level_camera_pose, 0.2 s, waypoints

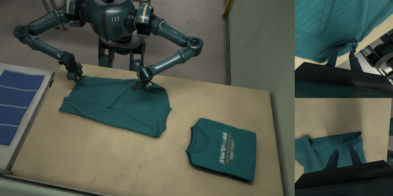R -437 1071 712, 0 100 1, 24 -1 97, 35. L -15 1037 663, -5 94 34, -51 -31 80, 35. Base. Camera 1934, 0 88 48, 100 -1 0
R391768428500600501524499597035 L496759416495594534449469580035 B500500500

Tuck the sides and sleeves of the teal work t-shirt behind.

R391769428 L495760416497592540461462584035
